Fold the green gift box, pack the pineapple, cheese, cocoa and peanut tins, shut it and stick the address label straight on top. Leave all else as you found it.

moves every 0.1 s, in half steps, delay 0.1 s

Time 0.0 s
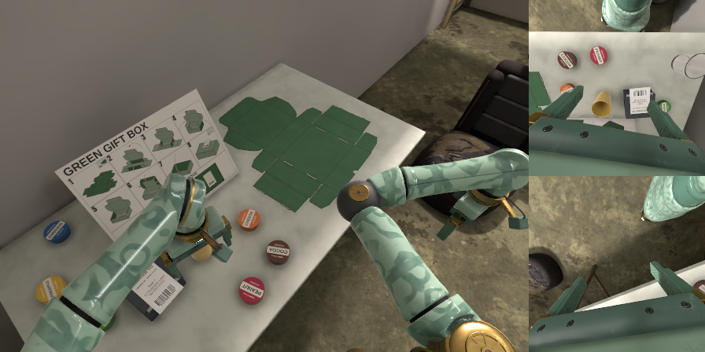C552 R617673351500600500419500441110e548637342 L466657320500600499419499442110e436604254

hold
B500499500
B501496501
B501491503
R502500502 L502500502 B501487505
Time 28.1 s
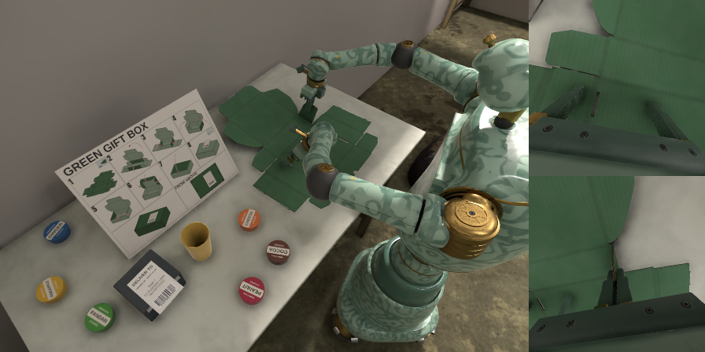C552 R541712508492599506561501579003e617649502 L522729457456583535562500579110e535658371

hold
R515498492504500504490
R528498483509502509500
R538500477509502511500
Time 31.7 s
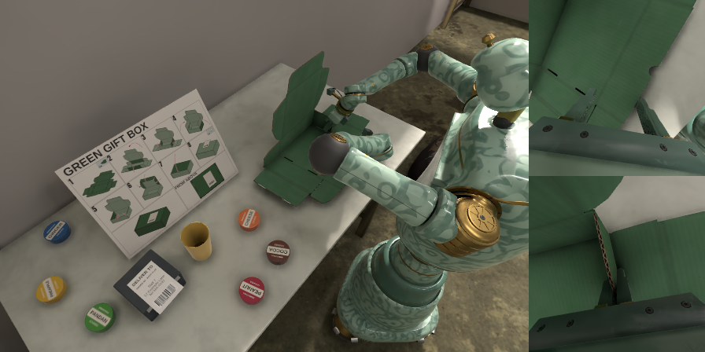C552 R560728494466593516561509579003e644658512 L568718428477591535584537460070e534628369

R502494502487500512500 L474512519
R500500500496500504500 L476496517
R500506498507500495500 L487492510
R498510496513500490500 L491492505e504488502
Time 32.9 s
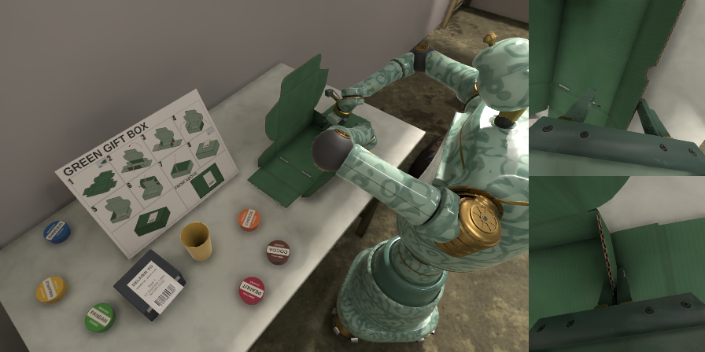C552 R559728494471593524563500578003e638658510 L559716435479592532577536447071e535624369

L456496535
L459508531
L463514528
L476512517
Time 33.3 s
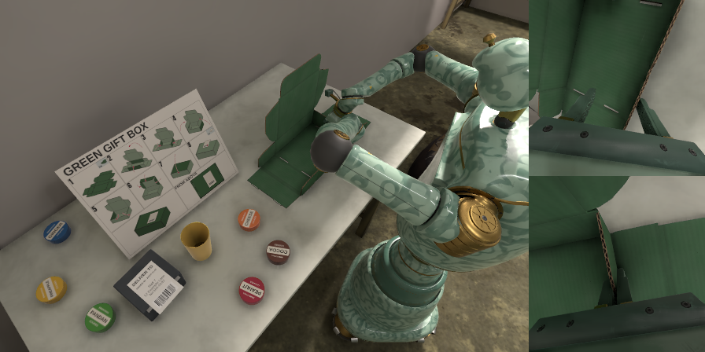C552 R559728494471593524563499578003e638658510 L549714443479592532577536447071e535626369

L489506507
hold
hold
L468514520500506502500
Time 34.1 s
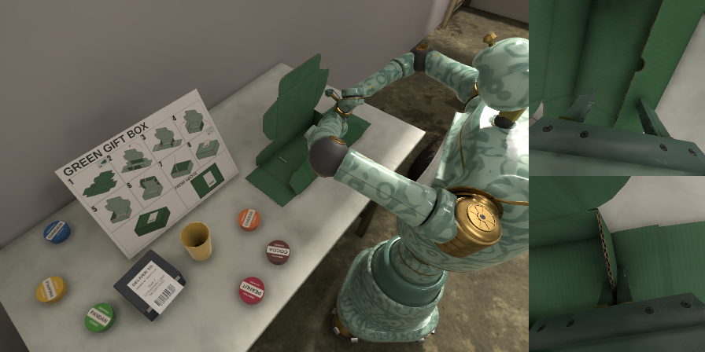C552 R559728494471593524563500577004e639658510 L539719450481592533574536443071e534632370

L485530510
L503506492
L524478465
L537468437
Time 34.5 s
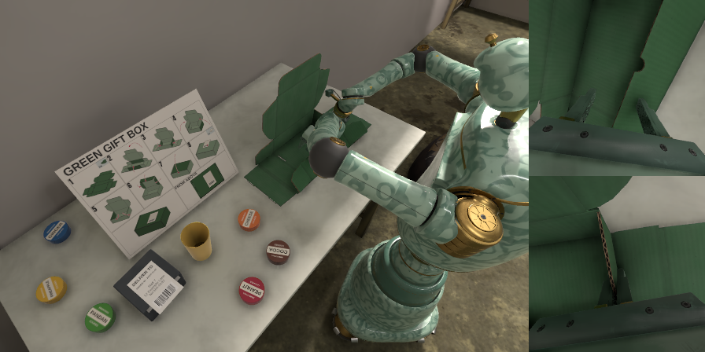C552 R559728494471593524563499577003e639658510 L539719450482593533574535443070e534632370

L535474419502502502500
L516500412497502490500
L496524410490504479500e471502427
L485538409487506473500e473514425
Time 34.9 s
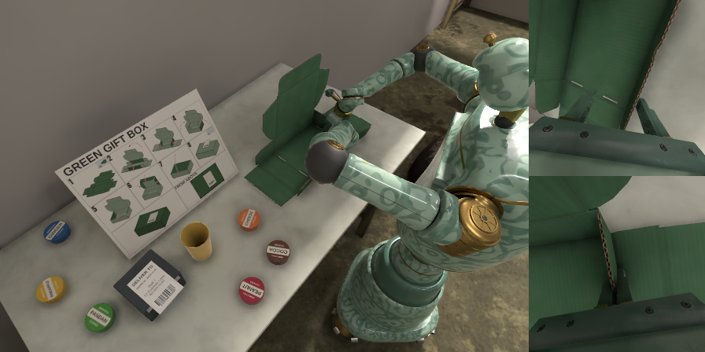C552 R559728494471593524563499578003e639658511 L545715434483593533574534442070e530626359

L476536414487506473500
L451522439490502481500
L427508474495500489500
L417496514
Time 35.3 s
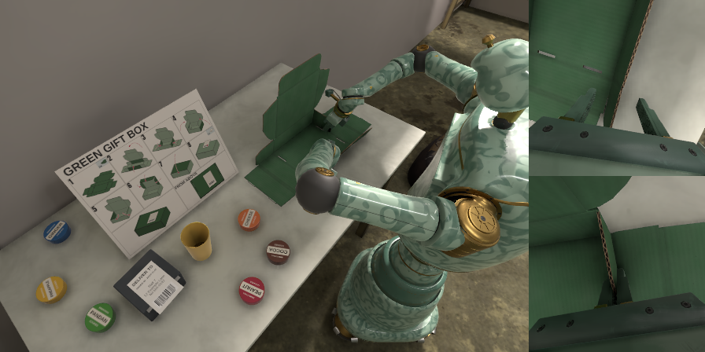C552 R559728494471593524563499578003e639658511 L539721417501597526577516438070e525629343

L421490545
L444488571
L466486589
L497490593
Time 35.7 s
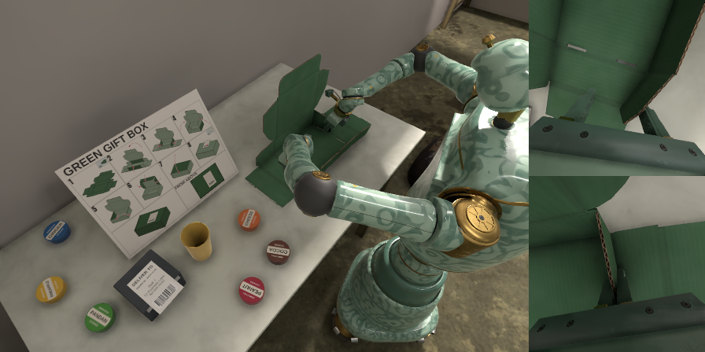C552 R559728494471593524563499578003e639658511 L523720425503597525577513438070e525633347

L525494592
L551498577
L573502560500500500500
L586508532
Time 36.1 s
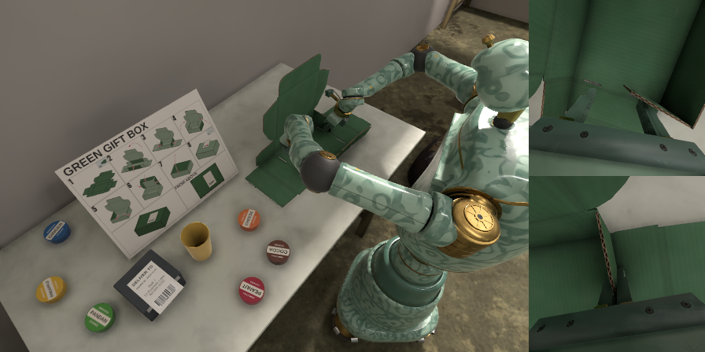C552 R559728494471593524563500578003e639658511 L528719444503597524577513438070e530636364

L580510509502500500500
L515502490510492497500
L445496480515484492500
L408494470517482488500
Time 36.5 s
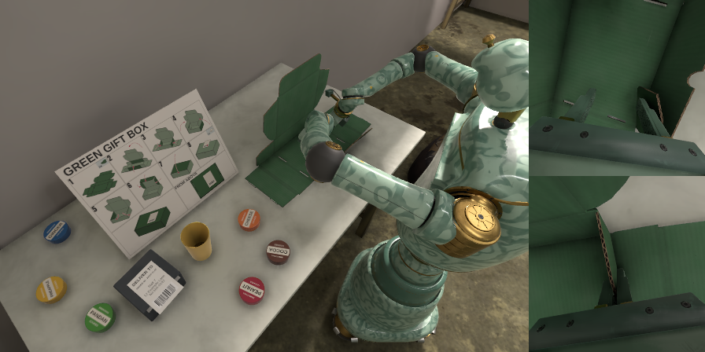C552 R559728494471593524563500578003e639658511 L542720447503597525577514438070e532635367

L407496463519482488500
L420496449519482490500e474514412
L426500438519480490460
L419506445519480488460
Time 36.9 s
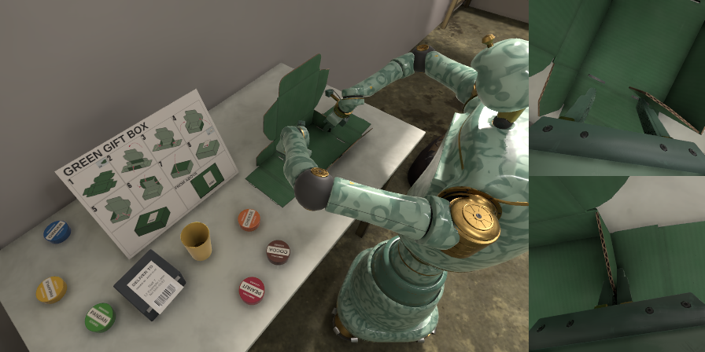C552 R559728494471593524563500578003e639658511 L522718439506591540587515453070e525639350

L407514459518480486460
L397514478520480484462
L399516496522480483500
L404516519520480484500
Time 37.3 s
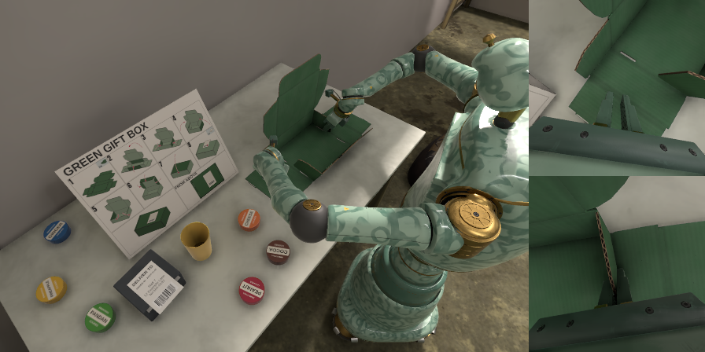C552 R559728494471593524563500578003e639658511 L503720430508584554594511469000e523649337

L412516540518482484500
L440512553513488490500
L467506560
L489500562
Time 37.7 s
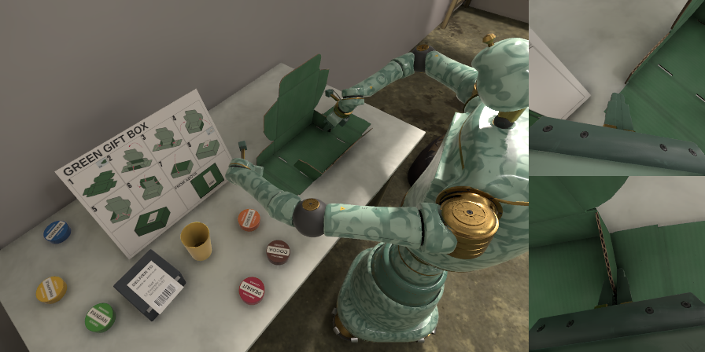C552 R559728494471593524563500578003e639658511 L485724436510575566598503482000e527661350

L521500560
L541498556
L528498531
hold
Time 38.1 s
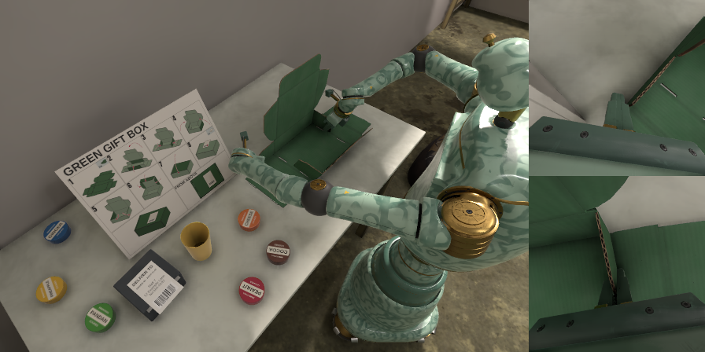C552 R559728494471593524563500578003e639658511 L487724448509574566598504482000e532663363

L502500504
hold
hold
hold
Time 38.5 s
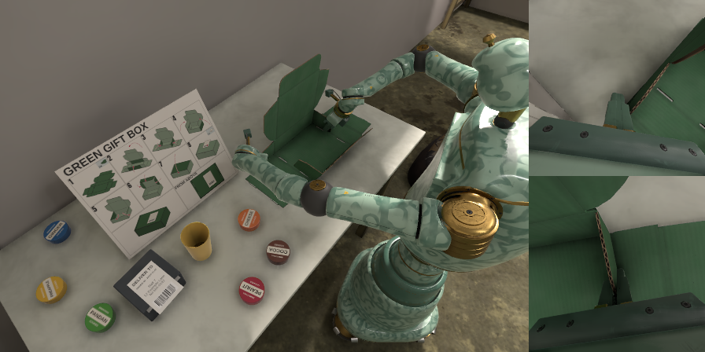C552 R559728494471593524563500578003e639658511 L489723449509574566598504482000e532662363

hold
L498502502
hold
hold
hold
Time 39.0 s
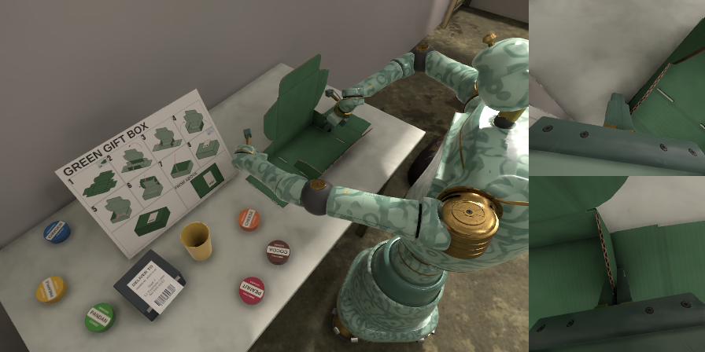C552 R559728494471593524563500578003e639658511 L489724449509574566598504482000e532662363

L523500487
L545500475
L561502467
L573502469
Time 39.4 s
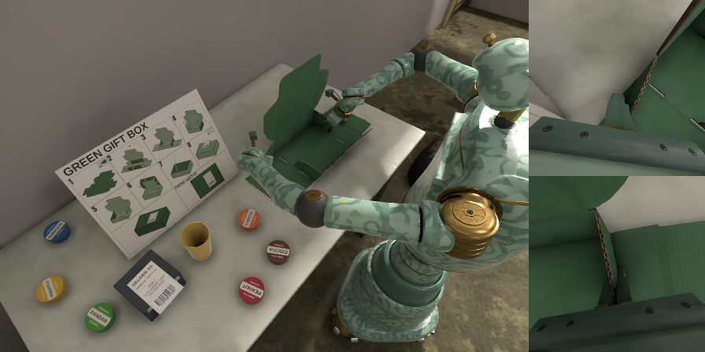C552 R559728494471593524563500578003e639658511 L493724447509575566598504483000e528661354

L580502479500496498500
L578502495498484498500e487448477
L570502512496476496500e494430519
L557500524496474496500e503428544
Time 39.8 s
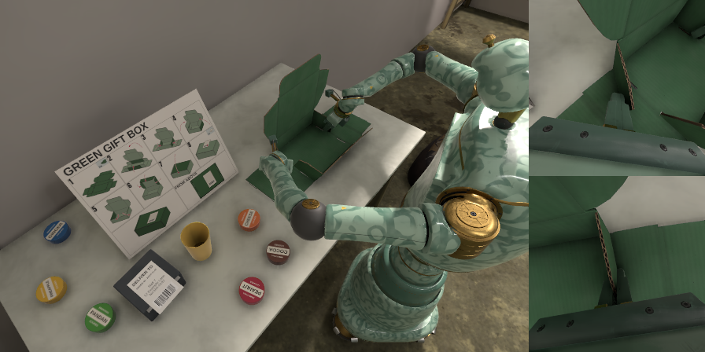C552 R559728494471593524562500578003e639658511 L509724442505575566599504488000e524653342

L545500525496472496500e509446545
L540502532495470495500e511480543
L536502546495466495500e514506547
L529498559496462496500
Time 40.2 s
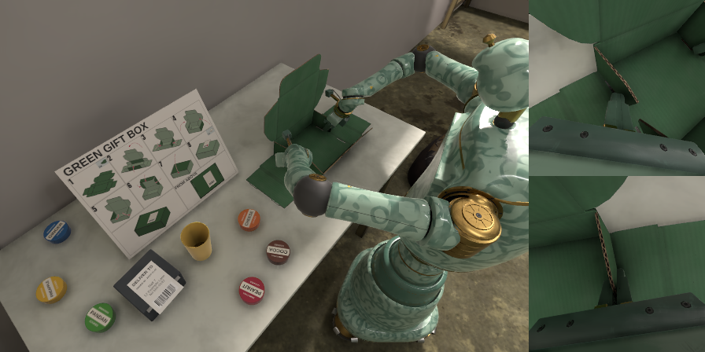C552 R559728494471593524562500578003e639658511 L521724448492577563599502511000e526642351

L515494563496460498500
L503488564496460498500
L493486563496462496500
L490488552498470496500
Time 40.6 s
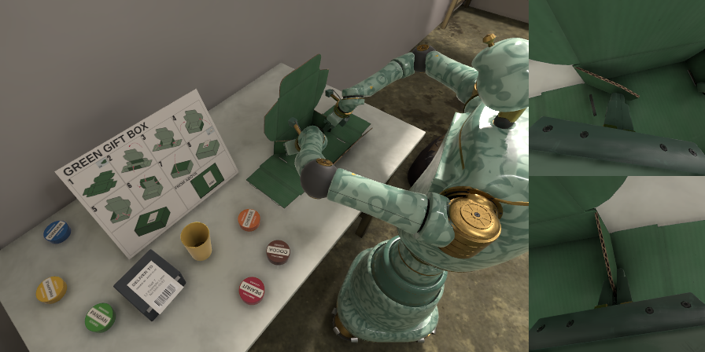C552 R559728494471593524562500578003e639658511 L524723462475580555592501539000e531645365

L490492533
L490476503499494492500
L495442470500494480500
L494418446500492468500
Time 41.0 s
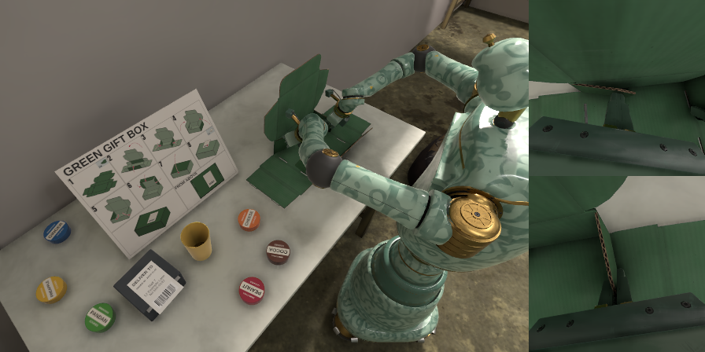C552 R559728494471593524562500578003e639658511 L522718466474582551587497549000e534645372

L493418436498490464500
L483440427498490464500
L470468413498492462500
L459490404498492462500
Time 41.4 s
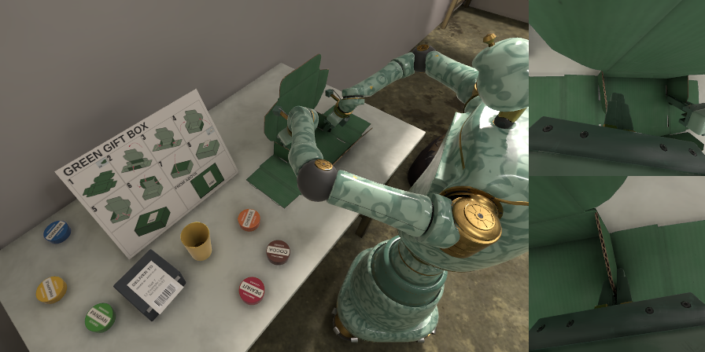C552 R559728494471593524562500578003e639658511 L519703451491587549580476556000e528636357

L452500401500492464500
L452504401500492464500
L452504401498490464500
L450510403500492466500
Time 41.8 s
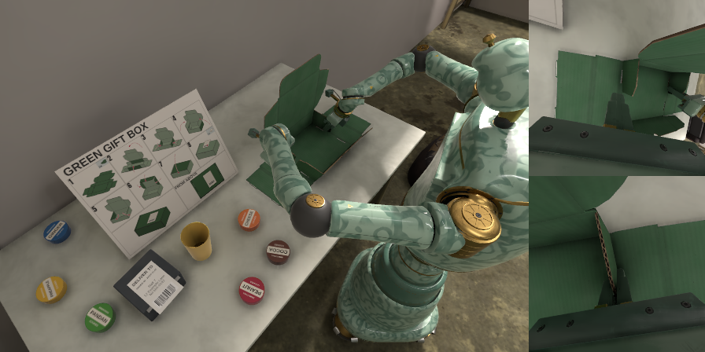C552 R559728494471593524562500578003e639658511 L511702433509587549569459560000e523641337

L449520409506494467500
L448536419513496470500
L450554431517498476500
L460576454516500484500
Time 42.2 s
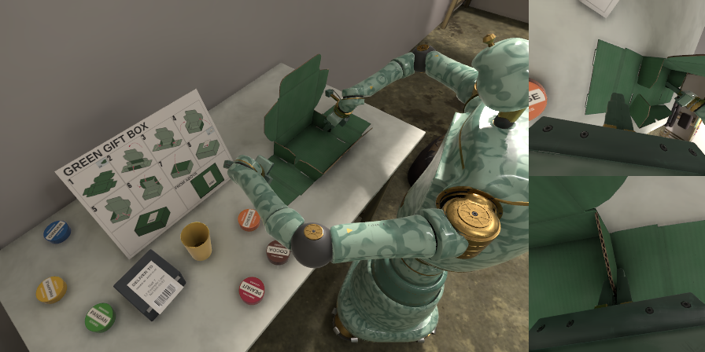C552 R559728494471593524562500578003e639658511 L499708411529578555552439560000e524648324

L479594478
L493582495
L500540500
hold
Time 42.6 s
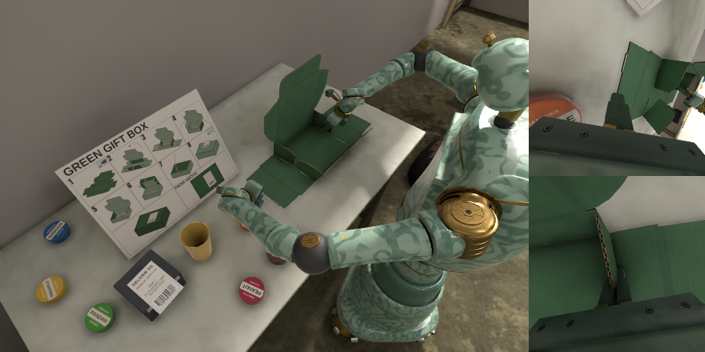C552 R559728494471593524562500578003e639658511 L495725407533573559548433556000e525660325

hold
hold
R504506500492498503500
R504496502487498508500
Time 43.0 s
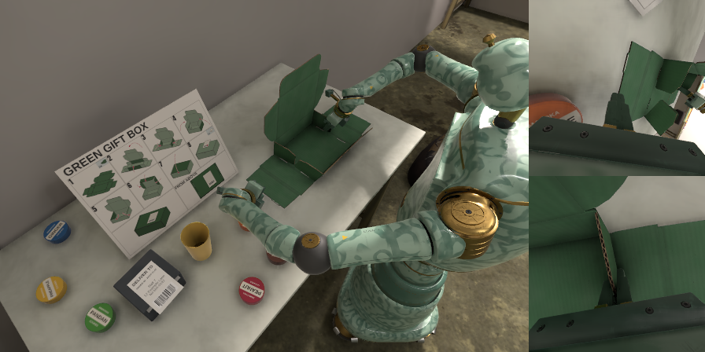C552 R559728494471593523562500578003e639658511 L495725407533574559549433556000e525661325

R504486502485498510500
R504476502487500512500
R504474502487500512500
R502476502487500512500 L505500505
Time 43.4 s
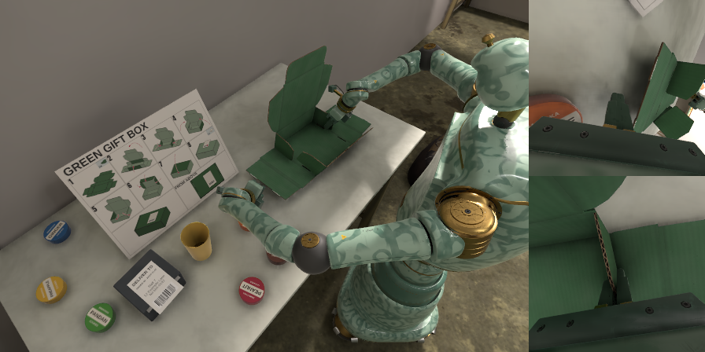C552 R560725494464592514561512578003e645658512 L495725407532574559549433556000e525661325

R500484502 L524502537500502500500
R500496502 L548502569e496498533
R500510500504500498500 L560496580500502500500
R498520498509500493500 L558486570
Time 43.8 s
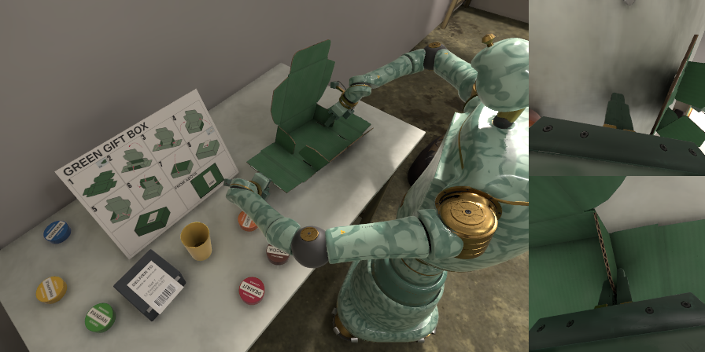C552 R560722495461592510561517578003e649657513 L502725417533574559549433556000e525661329

R498524496513500490500 L542472545
R497524494513500490500 L523460524500500500540
R499524494513500490500 L516456516500500500540
R500526498513500490500 L518456518502500500535
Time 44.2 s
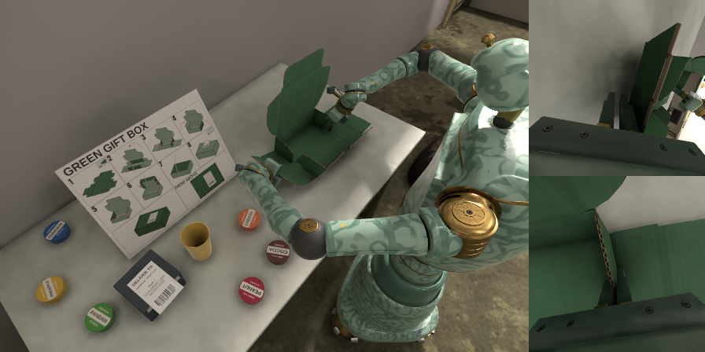C552 R560727494468593517562507578003e643658512 L509719425533574558550434556024e524658332

R500522500509498495500 L521460524
R504516500 L523468527
R504516500501500494500 L530474537505494505500
L538478546510486513500
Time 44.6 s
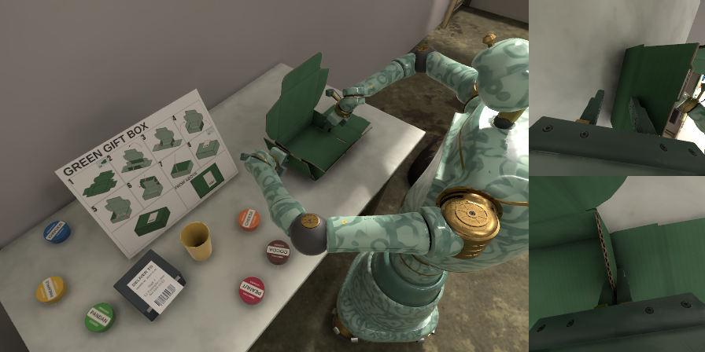C552 R559728494469593522562502578003e640659511 L513712430533574559550433556043e524654333

L533486544512482517500
L525494539512482515500
L513498525509490509500
L505500509
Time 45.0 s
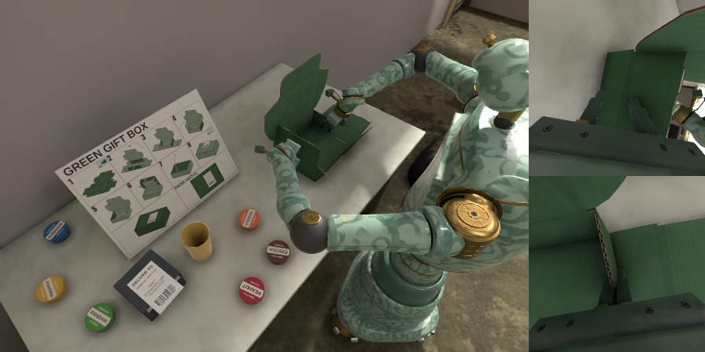C552 R559728494470593523562501578003e639659511 L520709439516571568550435556043e523650333

L500502504
hold
L503502506498498500500
L513506525499492506500
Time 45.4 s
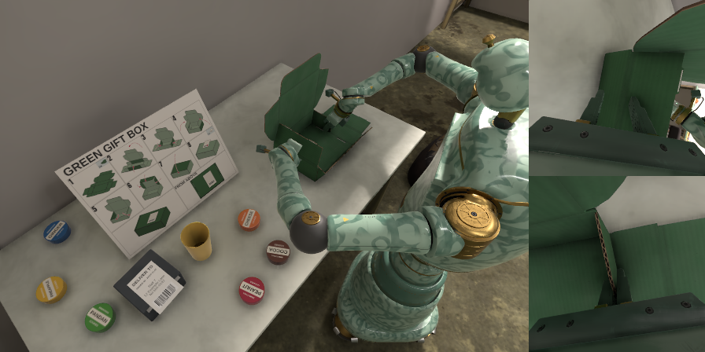C552 R559728494470593523562501578003e640659511 L521709440515571569551434556043e523650333

L525510541499490512500e501468544
L522522536494490521500e503458556
L514532518487492526500e506462550
L505528507488494518500
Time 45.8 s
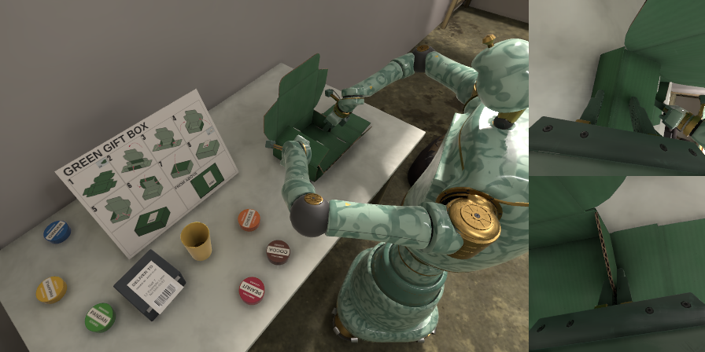C552 R559728494471593524563500578003e639658511 L524710445504573569553440560043e523644339

L502520504493498507500
hold
L502518504496500498497
hold
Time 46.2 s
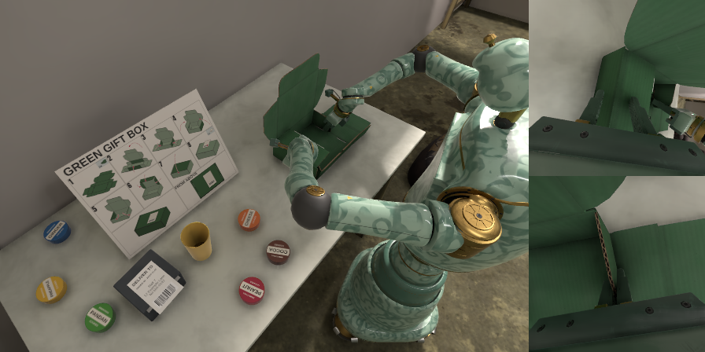C552 R559728494471593524563500578003e639658511 L524712445497575567556446563043e524641342

L500518502494500501500
hold
R498502502500500500500
hold
hold
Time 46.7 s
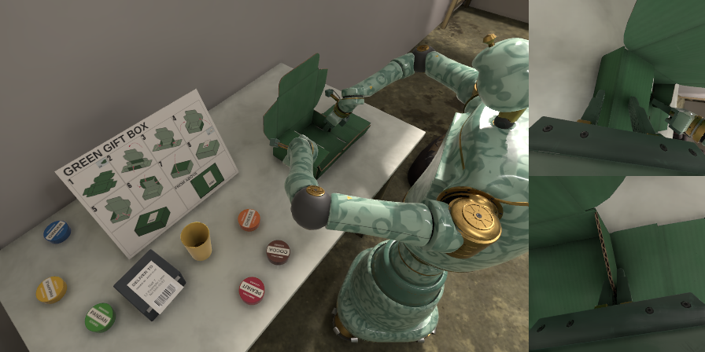C552 R559728494471593524563500578003e639658511 L524712445497574567556446563041e524641342

L500518502
R500500502500500500500
hold
hold
